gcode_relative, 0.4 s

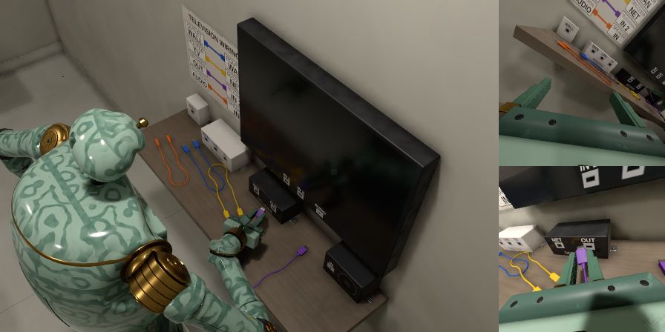R 478 -34 875, 89 36 -27, 38 -93 0, 19. L 215 418 798, 99 -10 -7, -6 -92 38, 110. Base. Camera -87 -771 2169, 39 53 -75, 80 -60 -1

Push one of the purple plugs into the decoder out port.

T1 G91 G1 X7.3 Y8.3 Z-11.5 A-4.0 B10.2 C-12.3 S0.0
